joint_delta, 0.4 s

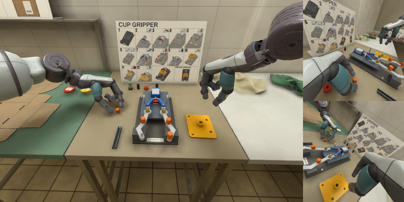R joints 145 65 -97 125 82 -62 34, 663 -192 113, 0 0 -100, 87 50 0, 11, tips 21 36 153, 23 79 155, 8 55 93. L joints -47 121 75 99 139 -48 -11, 713 161 28, -43 -49 -76, -75 66 0, 13, tips 16 -34 153, 23 -80 154, 8 -55 93. Torso joints 277. Base. Camera 267 3 390, 80 2 -60, 2 -100 0

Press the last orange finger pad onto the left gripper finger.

R499500500500499501500499t500500500i500500499m500500500 L661509401622171547707502t505500500i500498500m500500500 B500500500
